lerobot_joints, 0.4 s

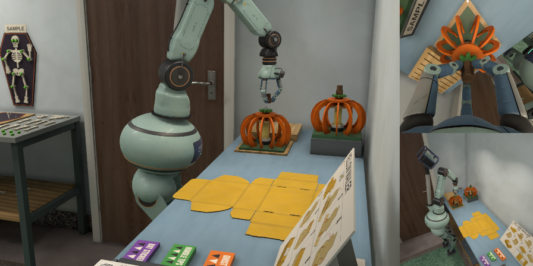R joints -28 9 120 -6 43 -154, 340 181 997, 1 0 -100, -100 -10 -1, 20, tips 0 -15 145, 17 10 145, -16 10 145. Torso joints 277. Base. Camera 368 -1723 1307, -17 96 -24, 99 17 -1
{"j1.pos": -27.9, "j2.pos": 9.0, "j3.pos": 120.4, "j4.pos": -5.6, "j5.pos": 43.4, "j6.pos": -153.9, "grip.pos": 14, "thumb_x.pos": 0.0, "thumb_y.pos": -15.4, "thumb_z.pos": 145.2, "index_x.pos": 16.7, "index_y.pos": 10.4, "index_z.pos": 145.4, "middle_x.pos": -15.8, "middle_y.pos": 10.1, "middle_z.pos": 145.5, "t1.pos": 276.9, "forward.pos": 0.0, "left.pos": 0.0, "turn_left.pos": 0.0}

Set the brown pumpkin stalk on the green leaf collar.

{"j1.pos": -29.6, "j2.pos": 9.2, "j3.pos": 121.8, "j4.pos": -5.4, "j5.pos": 42.0, "j6.pos": -159.9, "grip.pos": 16, "thumb_x.pos": 0.0, "thumb_y.pos": 13.4, "thumb_z.pos": 126.2, "index_x.pos": -19.4, "index_y.pos": -10.9, "index_z.pos": 115.5, "middle_x.pos": 20.8, "middle_y.pos": -10.5, "middle_z.pos": 114.5, "t1.pos": 276.9, "forward.pos": -0.1, "left.pos": 0.2, "turn_left.pos": 0.0}
